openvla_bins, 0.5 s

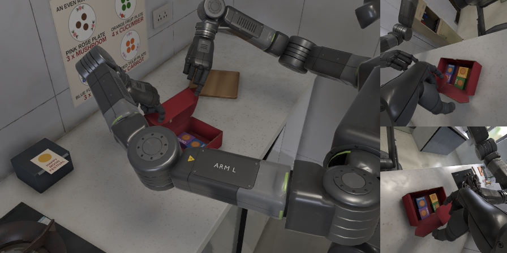R 24 -127 1101, -23 75 62, -6 62 -78, 44, tips 15 6 124, 15 87 125, 6 44 74, -10 41 66, -21 39 60. L -121 -16 998, -5 64 76, -98 12 -17, 44, tips 15 -6 124, 15 -87 125, 6 -44 74, -9 -40 66, -22 -39 59. Base. Camera 777, 0 -79 -62

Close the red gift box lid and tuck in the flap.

119 143 148 102 136 121 117 128 128 128 128 128 128 128 128 128 128 128 128 128 128 128 128 132 134 125 139 103 115 128 128 128 128 128 128 128 128 128 128 128 128 128 128 128 128 128 128
